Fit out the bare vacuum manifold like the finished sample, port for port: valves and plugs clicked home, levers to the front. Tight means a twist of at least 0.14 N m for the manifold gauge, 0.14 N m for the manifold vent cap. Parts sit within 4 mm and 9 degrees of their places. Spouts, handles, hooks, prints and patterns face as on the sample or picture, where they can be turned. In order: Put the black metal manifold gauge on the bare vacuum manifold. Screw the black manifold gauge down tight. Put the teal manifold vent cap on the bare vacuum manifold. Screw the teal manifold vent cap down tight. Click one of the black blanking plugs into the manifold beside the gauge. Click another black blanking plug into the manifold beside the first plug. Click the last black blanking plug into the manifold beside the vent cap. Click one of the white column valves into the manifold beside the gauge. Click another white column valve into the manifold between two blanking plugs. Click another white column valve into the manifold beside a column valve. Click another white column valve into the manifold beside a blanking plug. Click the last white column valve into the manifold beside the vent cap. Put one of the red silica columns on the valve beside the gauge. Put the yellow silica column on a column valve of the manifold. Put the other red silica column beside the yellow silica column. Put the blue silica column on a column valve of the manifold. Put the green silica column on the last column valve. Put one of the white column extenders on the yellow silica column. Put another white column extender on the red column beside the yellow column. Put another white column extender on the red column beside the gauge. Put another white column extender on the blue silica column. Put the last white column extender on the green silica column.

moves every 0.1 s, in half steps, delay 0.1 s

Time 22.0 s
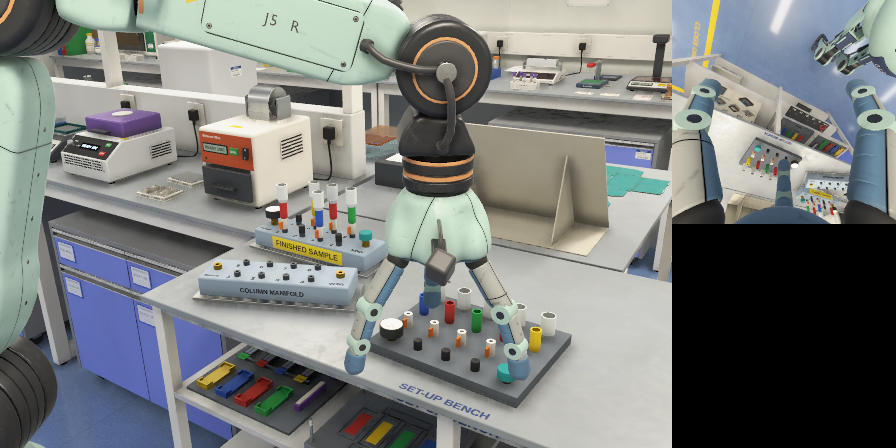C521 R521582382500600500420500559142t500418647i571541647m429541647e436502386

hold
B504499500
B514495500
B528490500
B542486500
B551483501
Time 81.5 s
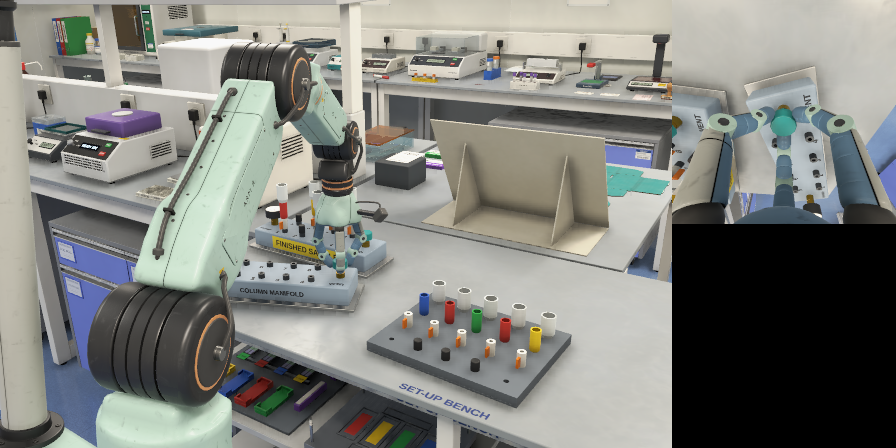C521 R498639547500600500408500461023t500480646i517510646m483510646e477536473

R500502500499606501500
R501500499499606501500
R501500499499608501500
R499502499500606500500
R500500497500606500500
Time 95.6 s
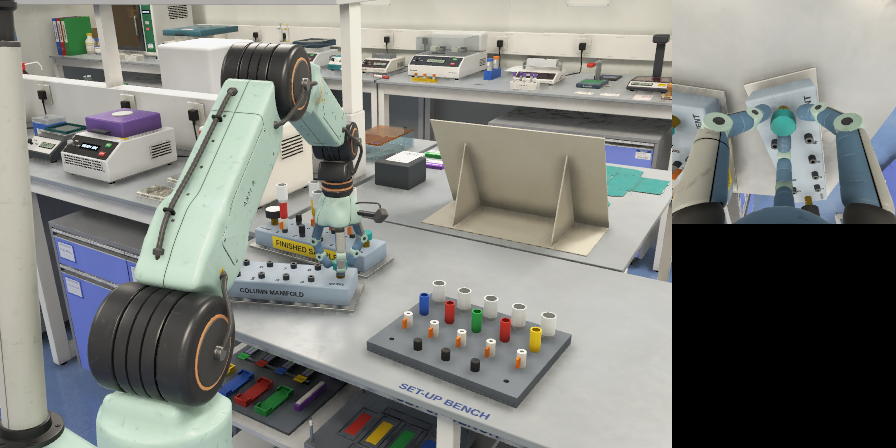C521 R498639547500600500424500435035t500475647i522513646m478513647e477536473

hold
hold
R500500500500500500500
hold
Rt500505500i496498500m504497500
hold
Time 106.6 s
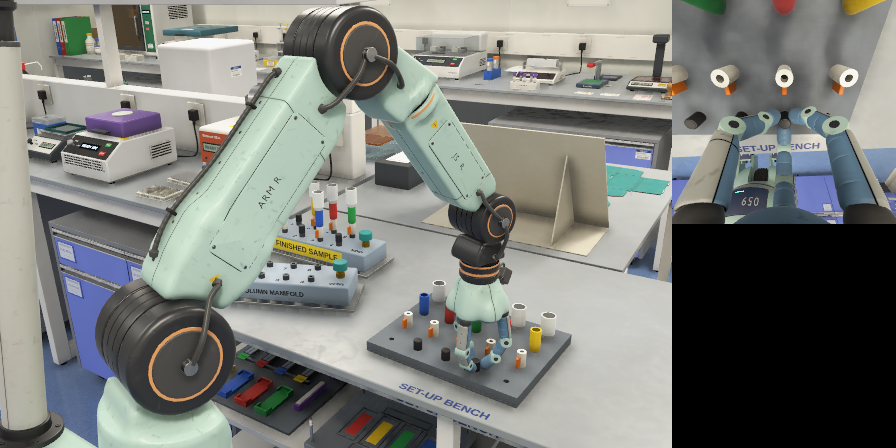C521 R551650474500600500536500407010t500487646i513507646m489506646e501524442

R500498500t500510495
R500488500
R499476501i488493493
R487462512
R470456527
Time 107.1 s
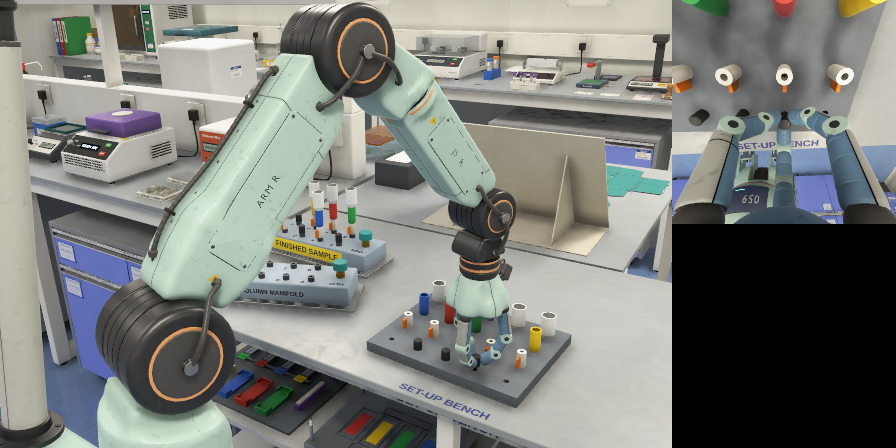C521 R551646475500600500536500407009t500488646i512507646m489506646e499521441

R449458545500498500500
R428466561
R418474570500496503500
R416482574
R416488574501498501500
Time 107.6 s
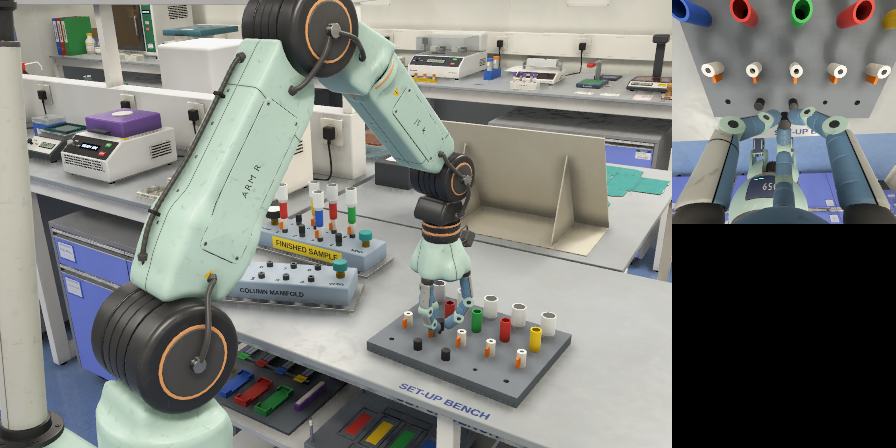C521 R534637490500600500538500408009t500488646i512507646m489506646e488517444

R416490574500496500500
R416490571
R416492574501498501500
R416492574501498501500
R416492571501496501500
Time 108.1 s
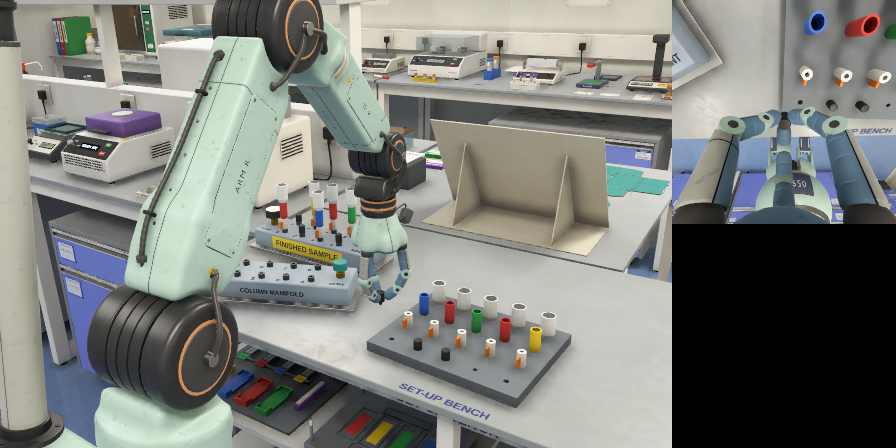C521 R511634510500600499540499409009t500488646i512507646m489506646e479517451

R415492573
R415492573501498501500
R415492576501496501500
R418492573
R416492574501498501500
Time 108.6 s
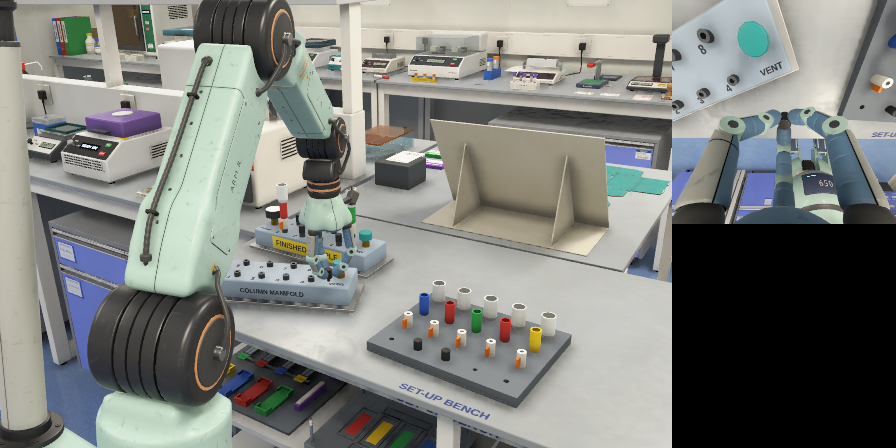C521 R488632530500600500543500410009t500488646i512507646m489506646e470522461

R415492573501496501500
R415492573
R415492573500496500500
R416496574
R418498573501498501500
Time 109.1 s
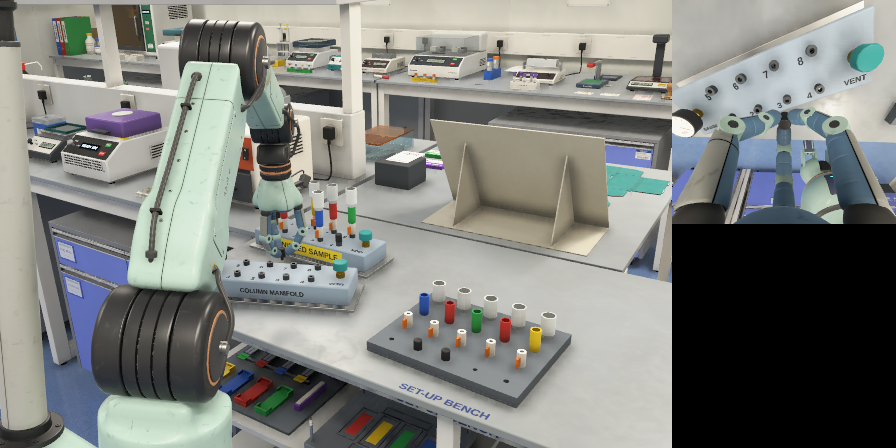C521 R465630551501600499546499411009t500488646i512507646m489506646e460532474

R427504565501498501500
R437510553501498501500
R458516534501498501500
R479516519
R494510508
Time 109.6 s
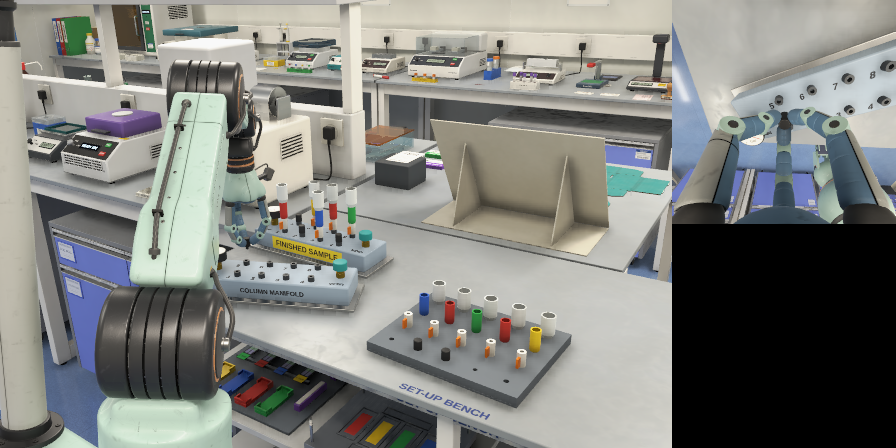C521 R449632565500600499547500412009t500488646i512507646m489506646e453544482

R499506501
hold
hold
hold
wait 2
R501510501
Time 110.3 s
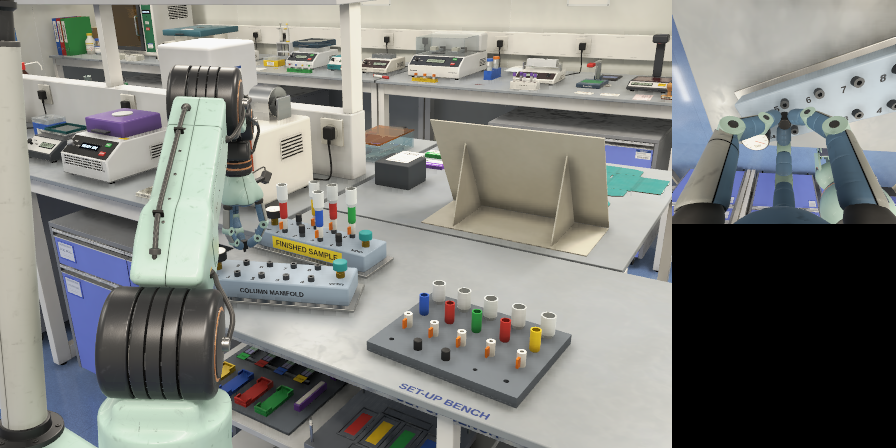C521 R449633565500600500548500412009t500488646i512507646m489506646e453544483

R501518501
R501520501
R501518501
R500516500
R500512500
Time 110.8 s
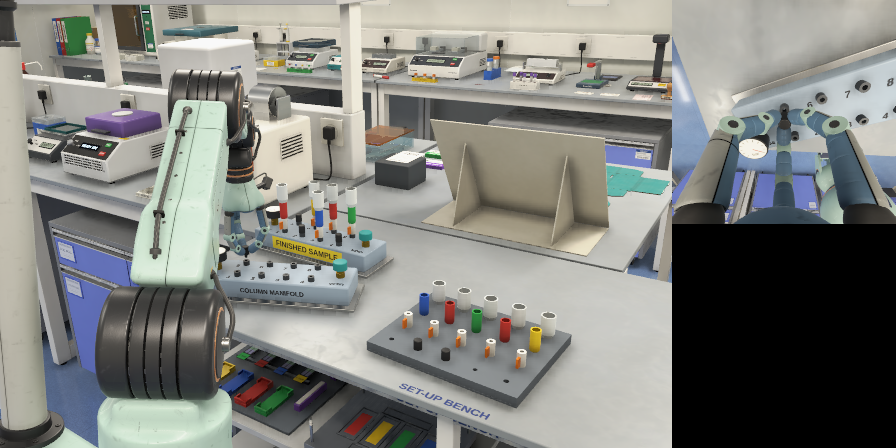C521 R449638566500600500548500412009t500488646i512507646m489506646e453546484

R500510500
R500508500
hold
hold
hold
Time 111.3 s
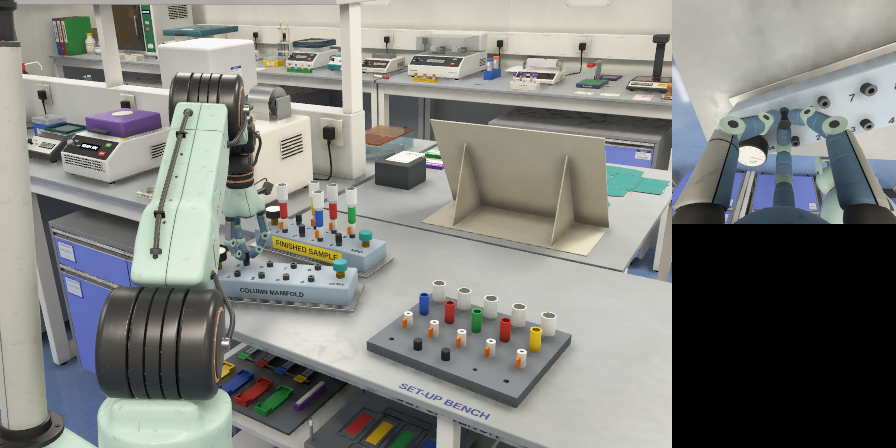C521 R449640566500600500548500412009t500488646i512507646m489506646e453547484

R500508500t500516491i480488486m520489486
R500516500t500523485i471484477m529484477
R500520500t500524485i471483477
R500528500m529484477
R500532500i472484478m529483477
R500536500
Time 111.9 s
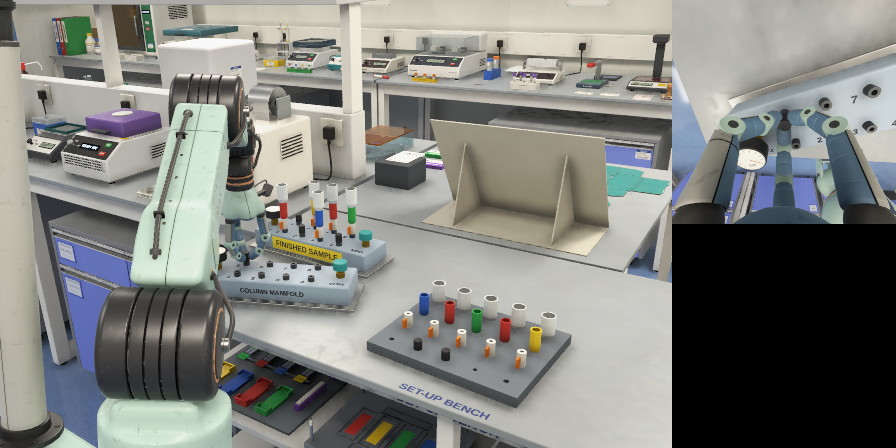C521 R449641566500600501548501412007t500489645i511506645m490506645e453548485

R501538499
R501536499
R500526500
R500514500
R501502499
R501494499
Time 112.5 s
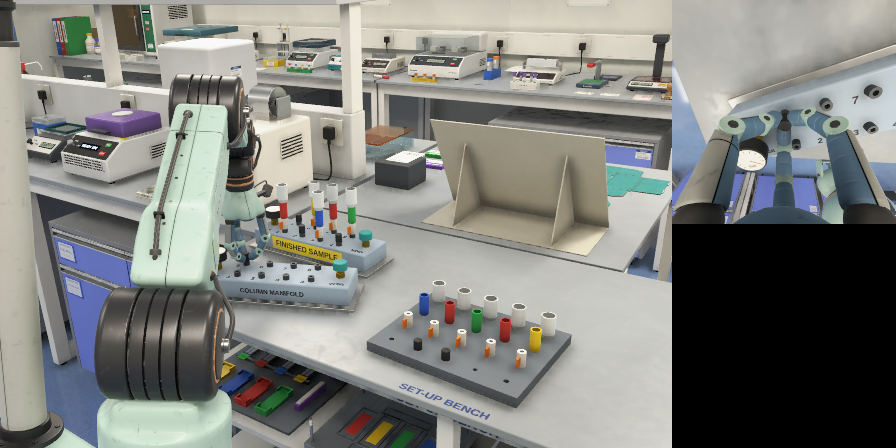C521 R449641566500600501548501412008t500489645i511507644m490506645e453547484

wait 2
Rt500518489i478487484m523487483
R500496500t500506497i492495496m509495496
Rt500499500i501501500m499500500
Rt500497500i502502500m497501500
Rm498501499
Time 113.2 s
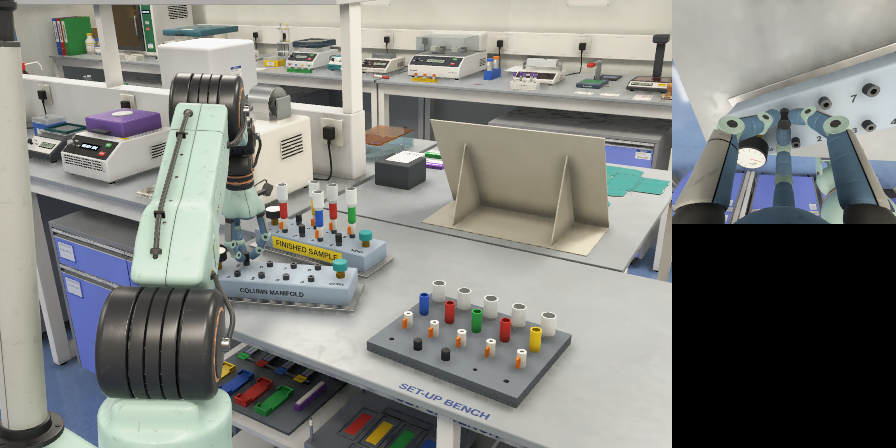C521 R449640566500600500548500412013t500486646i513508645m488506646e453547484

hold
R500498500
R500488500i499499500
R501474499
R503466497
